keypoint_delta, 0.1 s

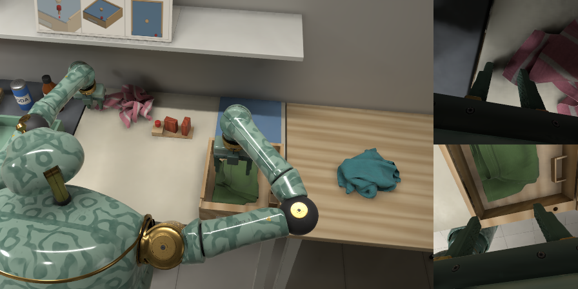R 63 1031 773, 0 100 0, 99 0 -11, 80. L -453 1195 1196, -1 97 24, 100 2 -2, 37. Base. Camera 1213, 1 77 64, 100 -2 0

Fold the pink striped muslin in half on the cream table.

R500500500 L500502501
